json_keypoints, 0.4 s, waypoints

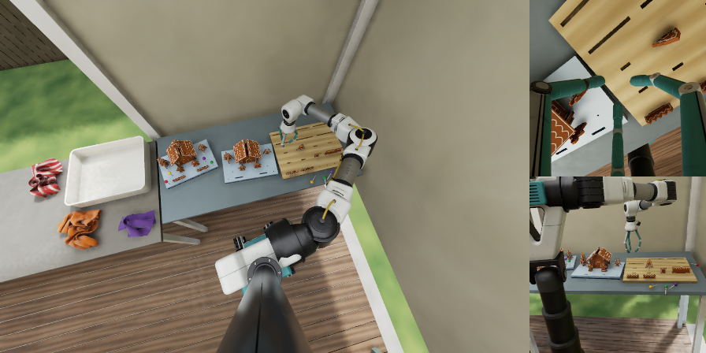R 557 -398 135, 0 1 -100, -98 -22 -1, 42, tips 0 -28 200, 23 13 199, -23 14 199. Base. Camera 27 -33 1186, 33 -14 -93, -40 -92 0
{"arm": {"points": [556.3, -399.1, 254.7, 586.9, -391.3, 134.8, 526.7, -404.6, 134.5], "thumb": [0.0, -27.6, 199.5], "index": [23.3, 13.4, 199.2], "middle": [-23.5, 13.7, 199.3]}, "base": [0.0, 0.0, 0.000]}

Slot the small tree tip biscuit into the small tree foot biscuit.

{"arm": {"points": [530.8, -502.3, 232.9, 561.5, -505.9, 112.8, 499.6, -498.8, 113.0], "thumb": [0.0, -27.5, 199.5], "index": [23.5, 13.4, 199.1], "middle": [-23.6, 13.6, 199.3]}, "base": [0.1, -0.1, 0.000]}
